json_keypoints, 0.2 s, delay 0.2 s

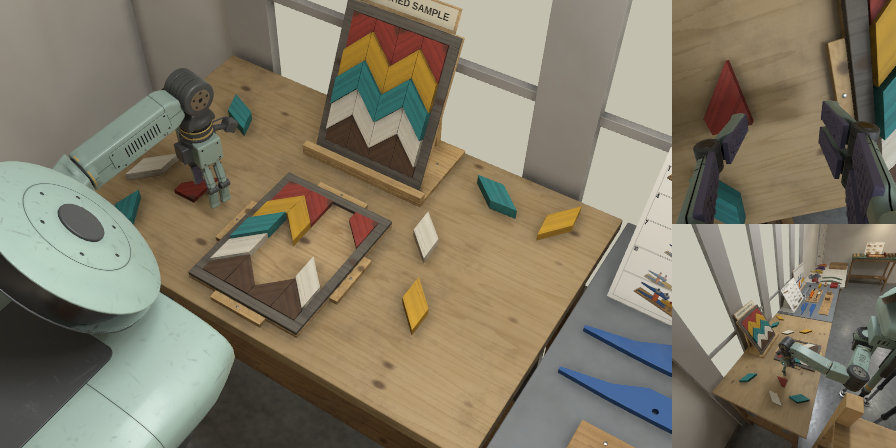R 650 302 915, 0 -1 -100, -28 -96 1, 68. Base. Camera -202 -659 2177, 54 40 -74, 57 -82 -3
{"arm": {"points": [650.9, 303.3, 1034.8, 662.6, 344.7, 914.4, 638.0, 260.0, 915.2]}, "base": [0.0, 0.0, 0.000]}

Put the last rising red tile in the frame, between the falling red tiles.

{"arm": {"points": [655.4, 368.5, 1017.9, 656.3, 412.9, 898.0, 655.3, 324.6, 897.8]}, "base": [0.0, 0.1, 0.000]}
